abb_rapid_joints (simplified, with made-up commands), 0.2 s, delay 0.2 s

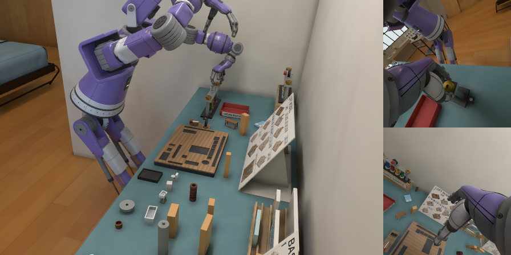R joints 139 20 -61 96 79 -115 70, 462 -26 1304, 0 0 -100, 100 0 0, 96, tips 15 -12 123, 21 106 124, 4 106 125, -13 107 122. L joints 105 69 -92 66 116 -106 -137, 398 451 920, 0 0 -100, 70 71 0, 28, tips 14 -25 124, 25 -68 126, 7 -69 126, -10 -43 56. Torso joints 435. Base. Camera 676 -1297 1552, -20 86 -47, 96 26 6
T_ROB_R: MoveAbsJ [139.4,20.4,-60.9,95.5,79.1,-115.0,69.5], v10, fine, tool0;
T_ROB_R: g_MoveTo 96.0;
T_ROB_R: Set_thumb [14.9,-12.0,123.1];
T_ROB_R: Set_index [21.1,105.6,124.2];
T_ROB_R: Set_middle [3.9,106.3,125.3];
T_ROB_R: Set_ring [-12.5,106.7,121.6];
T_ROB_L: MoveAbsJ [105.3,68.6,-92.0,65.9,116.4,-105.7,-136.6], v10, fine, tool0;
T_ROB_L: g_MoveTo 28.4;
T_ROB_L: Set_thumb [13.9,-25.1,124.4];
T_ROB_L: Set_index [24.6,-68.4,125.6];
T_ROB_L: Set_middle [6.6,-68.5,125.6];
T_ROB_L: Set_ring [-10.1,-43.1,55.5];
Set_torso [435.2];
Set_base [0.0,0.0,0.0];

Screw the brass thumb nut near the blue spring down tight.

T_ROB_L: MoveAbsJ [100.2,79.3,-87.5,73.2,127.1,-87.0,-107.1], v300, fine, tool0;
T_ROB_L: g_MoveTo 38.3;
T_ROB_L: Set_thumb [14.9,-20.1,124.3];
T_ROB_L: Set_index [23.6,-73.3,125.6];
T_ROB_L: Set_middle [6.6,-73.5,125.6];
T_ROB_L: Set_ring [-10.1,-39.5,63.9];
